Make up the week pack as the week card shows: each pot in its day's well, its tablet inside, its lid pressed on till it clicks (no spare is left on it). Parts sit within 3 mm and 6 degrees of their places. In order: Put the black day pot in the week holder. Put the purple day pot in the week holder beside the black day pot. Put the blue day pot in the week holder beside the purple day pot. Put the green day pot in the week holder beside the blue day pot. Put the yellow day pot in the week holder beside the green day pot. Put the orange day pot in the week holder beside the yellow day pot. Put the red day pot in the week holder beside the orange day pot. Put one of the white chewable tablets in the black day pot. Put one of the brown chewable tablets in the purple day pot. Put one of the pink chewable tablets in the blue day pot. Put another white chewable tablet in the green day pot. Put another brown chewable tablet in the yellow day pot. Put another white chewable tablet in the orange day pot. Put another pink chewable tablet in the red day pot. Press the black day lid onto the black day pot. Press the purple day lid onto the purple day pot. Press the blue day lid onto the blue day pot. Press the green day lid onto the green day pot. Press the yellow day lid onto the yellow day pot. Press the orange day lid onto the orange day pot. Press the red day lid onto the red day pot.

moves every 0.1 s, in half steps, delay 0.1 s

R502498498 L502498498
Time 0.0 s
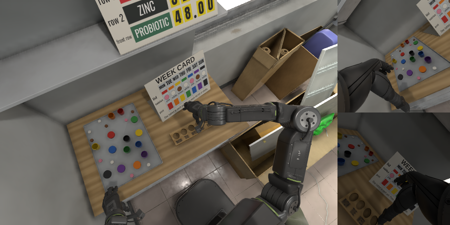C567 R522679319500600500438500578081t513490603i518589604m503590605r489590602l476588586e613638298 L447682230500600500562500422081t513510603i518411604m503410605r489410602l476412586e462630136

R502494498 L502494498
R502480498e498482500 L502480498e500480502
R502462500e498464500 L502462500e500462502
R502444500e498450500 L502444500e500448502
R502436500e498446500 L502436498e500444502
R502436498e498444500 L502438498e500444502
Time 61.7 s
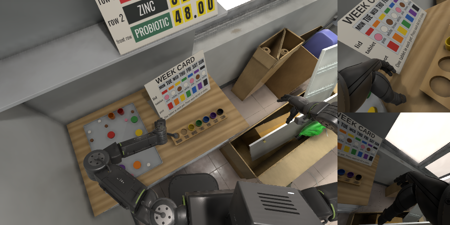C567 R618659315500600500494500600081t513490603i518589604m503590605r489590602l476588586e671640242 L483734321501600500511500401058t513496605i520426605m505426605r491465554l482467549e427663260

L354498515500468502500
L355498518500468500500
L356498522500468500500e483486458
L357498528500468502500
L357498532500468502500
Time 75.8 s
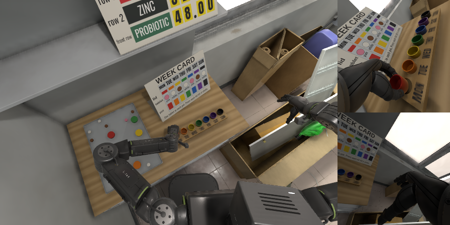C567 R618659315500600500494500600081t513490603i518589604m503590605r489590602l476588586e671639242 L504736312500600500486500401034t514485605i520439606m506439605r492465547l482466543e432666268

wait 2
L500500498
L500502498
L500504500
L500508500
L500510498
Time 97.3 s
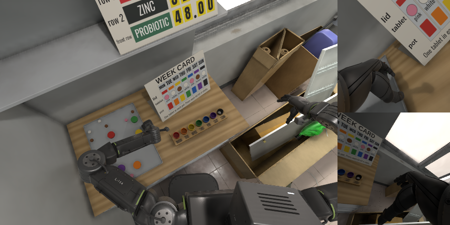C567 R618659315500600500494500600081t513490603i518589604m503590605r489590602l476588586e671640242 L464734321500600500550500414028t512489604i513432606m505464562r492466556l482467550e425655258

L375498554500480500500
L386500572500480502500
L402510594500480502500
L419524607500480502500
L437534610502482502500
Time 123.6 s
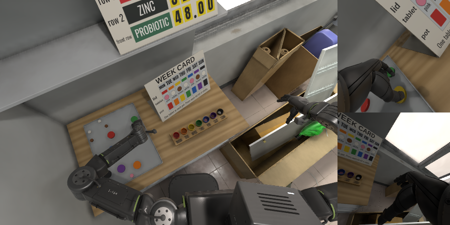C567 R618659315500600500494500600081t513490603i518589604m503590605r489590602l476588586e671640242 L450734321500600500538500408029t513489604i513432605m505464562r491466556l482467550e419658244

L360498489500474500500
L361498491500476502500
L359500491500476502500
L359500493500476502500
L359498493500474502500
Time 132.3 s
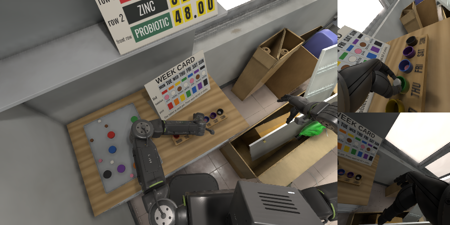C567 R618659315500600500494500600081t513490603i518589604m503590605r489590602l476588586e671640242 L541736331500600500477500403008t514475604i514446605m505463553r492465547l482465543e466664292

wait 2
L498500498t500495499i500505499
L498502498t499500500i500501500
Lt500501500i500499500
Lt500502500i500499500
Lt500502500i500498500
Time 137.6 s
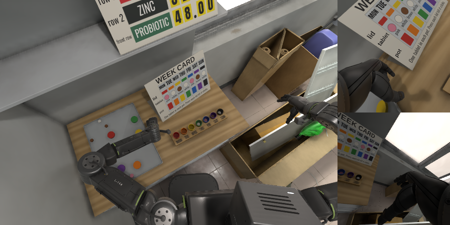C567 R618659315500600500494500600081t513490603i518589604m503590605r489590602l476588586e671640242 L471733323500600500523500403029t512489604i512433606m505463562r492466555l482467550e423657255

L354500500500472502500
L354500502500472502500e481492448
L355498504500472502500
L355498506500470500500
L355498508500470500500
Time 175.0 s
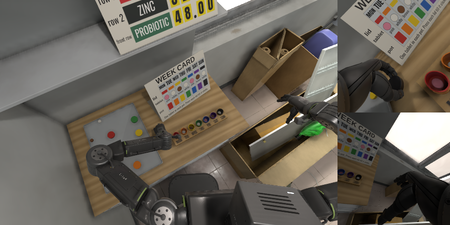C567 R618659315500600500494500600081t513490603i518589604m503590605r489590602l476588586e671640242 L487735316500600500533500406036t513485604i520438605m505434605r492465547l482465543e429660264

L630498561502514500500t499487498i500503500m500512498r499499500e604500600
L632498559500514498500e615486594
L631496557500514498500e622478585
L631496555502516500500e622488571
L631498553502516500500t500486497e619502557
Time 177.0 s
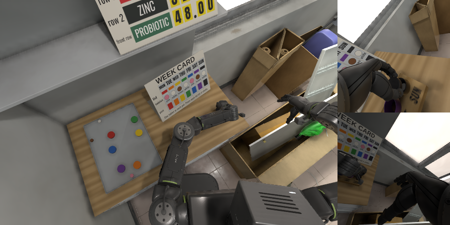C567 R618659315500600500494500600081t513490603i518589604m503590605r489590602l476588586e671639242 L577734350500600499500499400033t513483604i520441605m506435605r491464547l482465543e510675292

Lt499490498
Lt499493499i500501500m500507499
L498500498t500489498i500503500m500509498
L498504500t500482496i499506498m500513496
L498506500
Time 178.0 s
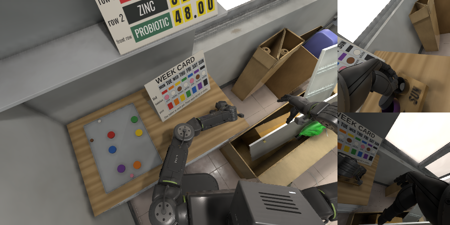C567 R618659315500600500494500600081t513490603i518589604m503590605r489590602l476588586e671639242 L577737351500600500500500400000t514459597i518450603m505452600r491464547l482465543e511676292

L499512496
hold
L498498498t500508502i501493502m501492503r500500502
Lt500510502i501492502m501491503r500500502l500500501
Lt500512503i501491502m501490504l500500502
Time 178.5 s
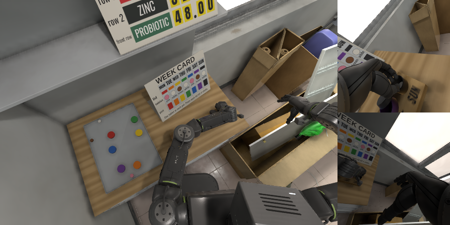C567 R618659315500600500494500600081t513490603i518589604m503590605r489590602l476588586e671639242 L577738350500600500500500400011t513471602i519448604m505448603r492466553l482467548e511678291

Lt500513503i501490502m500490504
Lt500514503i501489502m500489504r500500502
L497498496t500519502i501486502m500486504l500500501
L497484496t500527501i501479501m500479503
L497468496t500537499i501471500m500471501
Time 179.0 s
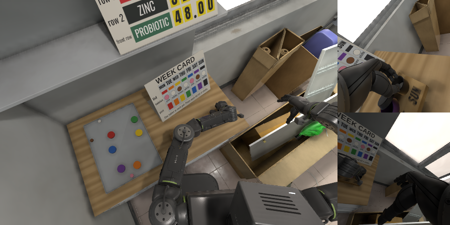C567 R618659315500600500494500600081t513490603i518589604m503590605r489590602l476588586e671639242 L577737351500600501500501400018t513474604i519444605m505443605r492466556l482467550e511678291

L498456498t500527497i500479498m500478498
L498452498t500508499i500493499m500493498
L500466498t500496501i500502500m500502499
L500480498m500505500
Li500503501
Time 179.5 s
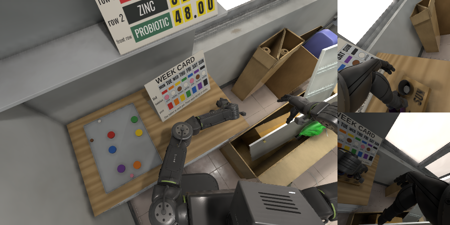C567 R618659315500600500494500600081t513490603i518589604m503590605r489590602l476588586e671639242 L577730351500600500500500400069t513502604i520420605m505420605r492466556l482467550e509675293

Lt500498500
L497498496
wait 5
L495498497
hold
hold
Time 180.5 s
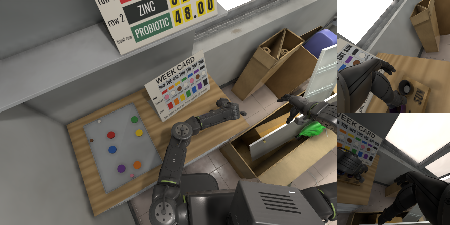C567 R618659315500600500494500600081t513490603i518589604m503590605r489590602l476588586e671639242 L577730350500600500500500400064t513499604i520422606m505422605r492466556l482467550e509674293

L497498496
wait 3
L495498497
L493498495 B501498500
L491498493 B502496500
L488500492 B503495500
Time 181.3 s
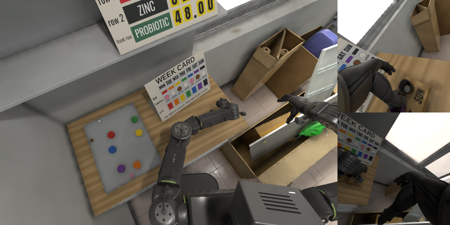C567 R618659315500600500494500600081t513490603i518589604m503590605r489590602l476588586e671639242 L577729350500600500500500400064t513499604i520422606m505422605r492466556l482467550e508674293

L484500491 B503493500
L478500488 B504492500
L475498484 B504490500
L471498483 B505489500
L471498483e466496506 B506488500
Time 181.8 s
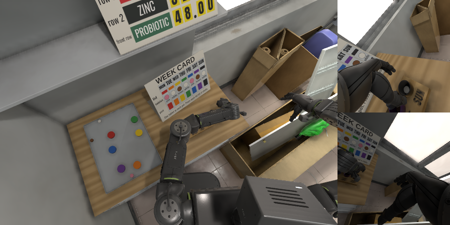C567 R623659318500600500494500600081t513490603i518589604m503590605r489590602l476588586e675640244 L577730350500600500500500400064t513499604i520422606m505422605r492466556l482467550e508675296

L468498481e465494506 B506488500
L464498482 B506487500
L462498478 B507486500
L462498478 B507485500
L462500478 B507485500
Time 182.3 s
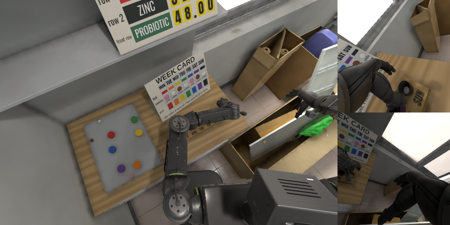C567 R630659322500600500494500600081t513490603i518589604m503590605r489590602l476588586e682640248 L578729351500600500500500400064t513499604i520422606m505422605r492466556l482467550e506675301

L462500478 B507486500
L462498478 B507486500
L462498478 B507486500
L464498480 B506487500
L468498481 B506488500
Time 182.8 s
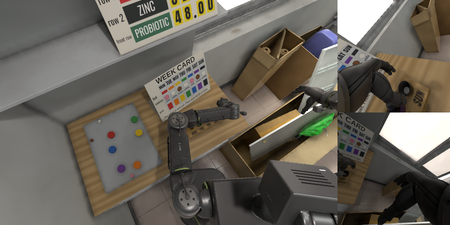C567 R637659326500600500494500600081t513490603i518589604m503590605r489590602l476588586e690640252 L578730351500600500500500400064t513499604i520422606m505422605r492466556l482467550e505675305

L470498481 B505489500
L471498483 B505490500
L473500484 B504491500
L478500488e484494499 B504492500
L482500489 B503494500
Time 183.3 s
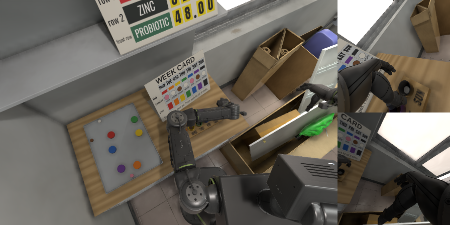C567 R643659329500600500494500600081t513490603i518589604m503590605r489590602l476588586e695640256 L577730351500600500500500400064t513499604i520422606m505422605r492466556l482467550e504675307

L486498492 B502496500
L491498493 B501497501
L493498495
hold
hold
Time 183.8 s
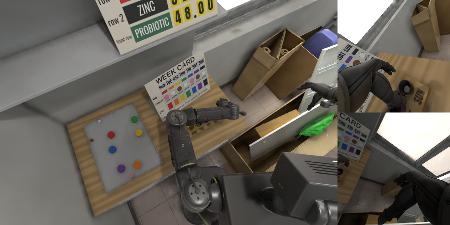C567 R644659330500600500494500600081t513490603i518589604m503590605r489590602l476588586e698639257 L577730350500600500500500400064t513499604i520422606m505422605r492466556l482467550e503675308

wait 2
Lm500501500
Lt500503500i498497500m499510499
Lt500507500i496492499m499532484
Lt500510500i494490499m499538468
Lt500509499i494492498m500529464
Lt500505499
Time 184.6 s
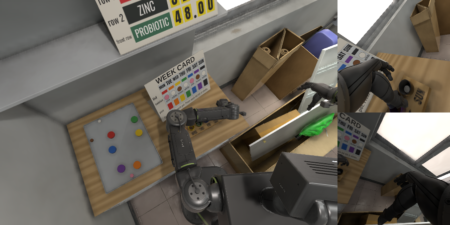C567 R644659330500600500494500600081t513490603i518589604m503590605r489590602l476588586e697640257 L577730350500600500500500400060t513506604i516415605m504452590r492466556l482467550e503675308

hold
Lm501501495
Lm501500496
hold
Lm500500498
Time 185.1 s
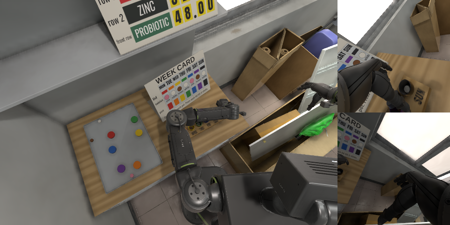C567 R644659330500600500494500600081t513490603i518589604m503590605r489590602l476588586e697640257 L577730350500600500500500400061t513511603i512411603m505464564r492466556l482467550e503675308

L498500498500496500500t500496501i500510502
L499502496500484500500t500491501i500515502e515490506
L499504496500470500500t500489501i500517501e533464515
L499504496500462500500t500487500i500512500e546440521
L500504498500458500500t500488500i500504500e556428521
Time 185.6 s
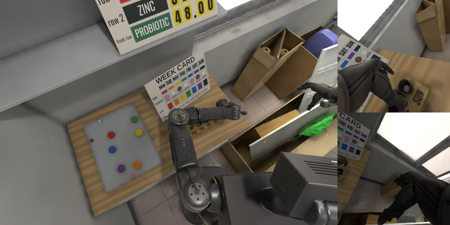C567 R644659330500600500494500600081t513490603i518589604m503590605r489590602l476588586e697640257 L577730350500600500510500401043t513501605i512427605m505464562r492466556l482467550e505673309

L498504498500456500500t500498500i500502500e558426517
L498504498500456500500t500495500i501508499m500500499r500500499l500500499e563436512
L498504498500456500500t500498500i500503500m500499500l501500500e566442507
L498504498500456502500t500496500l501500500e561454502
L498502498500456502500t500499500i500499500m500500501l500500501e563460500
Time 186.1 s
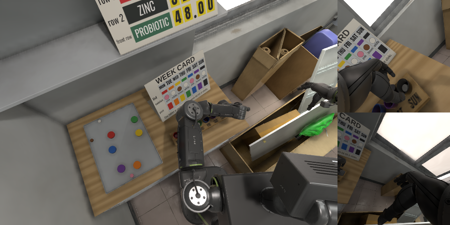C567 R644659330500600500494500600081t513490603i518589604m503590605r489590602l476588586e697639257 L577732350501600500540499409030t513492604i513434605m505463562r492466555l482467550e517659312

Re500500500 L498502498502456502500t500498500i500499500e560468496
L500504498502458500500t500498500i500499500e560472494
L499504496500458500500e558480492
L500504498500458500500e557484490
L500504498500460500500l500500499e549490490
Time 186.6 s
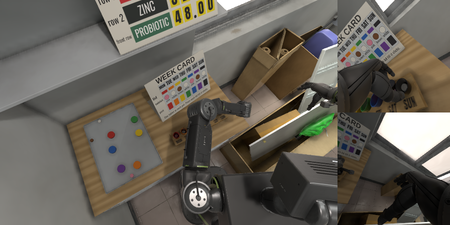C567 R644659330500600500494500600081t513490603i518589604m503590605r489590602l476588586e697639257 L577733350500600500567500426029t513489605i513433605m505463563r492466555l482467551e529652311

hold
L497500496500486500500
hold
hold
Lr500500501
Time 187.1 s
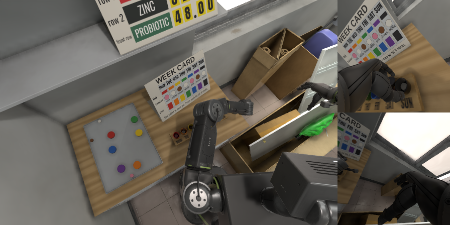C567 R644659330500600500494500600081t513490603i518589604m503590605r489590602l476588586e697639257 L577734350500600500577500437029t513489605i513433605m505463563r492466555l482467550e535650310

hold
L507504491497500496500
L517510481492500491500
L522510476492500489500
L524508476
L517518481
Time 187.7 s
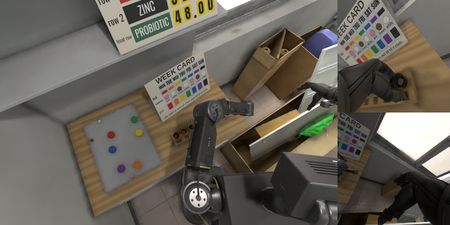C567 R644659330500600500494500600081t513490603i518589604m503590605r489590602l476588586e697639257 L580735347504600497577495437029t513489605i513433605m505463563r492466556l482467550e535652310

L510536488e506540497
L503540493
L499532496
L500518498
L506508497
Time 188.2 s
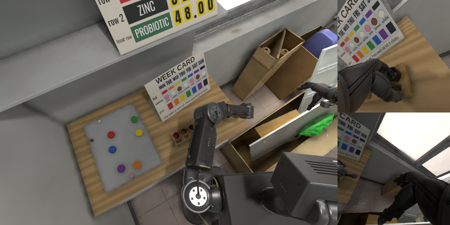C567 R644659330500600500494500600081t513490603i518589604m503590605r489590602l476588586e697639257 L582742346505600496577494437029t513489605i513433605m505463563r492466556l482467550e536658310

L506502499
hold
L500488500
L498468498e498474502
L490456504e493464505
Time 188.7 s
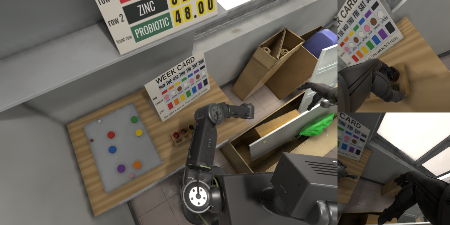C567 R644659330500600500494500600081t513490603i518589604m503590605r489590602l476588586e697639257 L583741346505600496577494437029t513489605i512432605m505463563r492466556l482467550e538659309

L483456507e489464504
L472466517503500504500e488470502
L465478522508500509500e496478501
L469488519508500511500e506486499
L482492511
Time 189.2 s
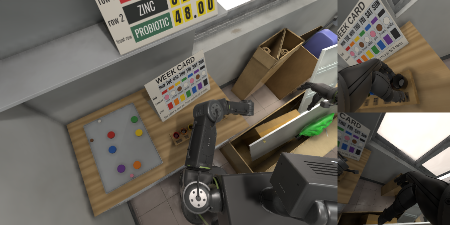C567 R644659330500600500494500600081t513490603i518589604m503590605r489590602l476588586e697639257 L579734349502600499577497437029t513489605i513432605m505463563r492466556l482467550e535652310

hold
hold
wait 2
Lt500501500i500498501m500500501
Lt500506501i502492501m499499512
Lt500513501i504488501m499484532
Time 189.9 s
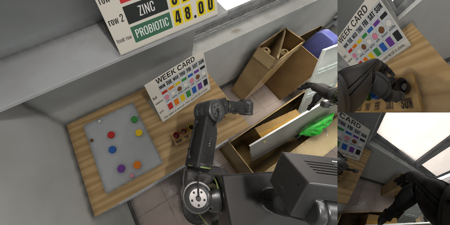C567 R644659330500600500494500600081t513490603i518589604m503590605r489590602l476588586e697639257 L577734350500600500577500437030t513490605i512431606m505464564r492466556l482467550e536650310

Lt500515500i505483499m499463540
Lt500515498i505489499m501455529
Li504492498m501465511
Lt500506498i502496499m501482501
Lm500489499
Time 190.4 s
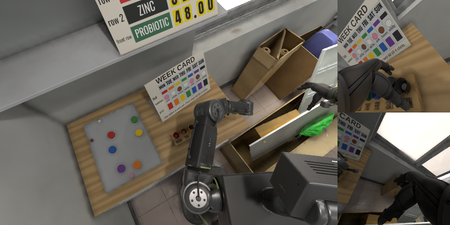C567 R644659330500600500494500600081t513490603i518589604m503590605r489590602l476588586e697639257 L577734350500600500577500437080t513509604i519414605m505419605r492466556l482467550e536650310

Lm500493500
hold
hold
L490498502489510498500t500490501i500505501m500506500e483508505
L483496505477520496500i500511501m500512500e459514509
L475496508468526493500t500491501e447518511
